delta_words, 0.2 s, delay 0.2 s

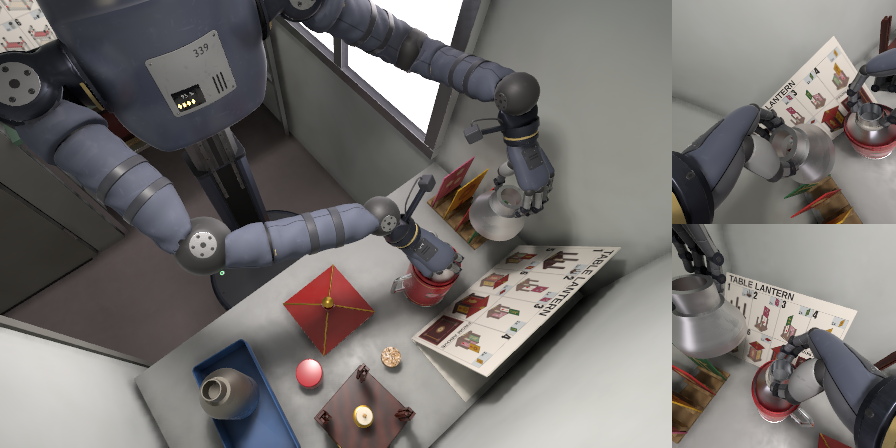R 218 810 337, 36 87 33, 68 0 -74, 36, tips 14 20 124, 24 70 126, 6 71 126, -10 43 56, -22 42 51. L 342 723 418, 0 100 0, -49 0 87, 50, tips 14 -16 124, 21 -81 126, 4 -80 126, -13 -74 122, -27 -76 109. Base. Camera 1064, -2 89 45, 100 2 0

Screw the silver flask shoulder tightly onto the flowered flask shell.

R left 14 up 32 near 5 tipaway 1 cw 1 tipright 1 open 18t500493500i500513500m500510500r501497503l501498505 L right 0 close 15t501477495i499515498m500508498r500500500l500500500 B500500500
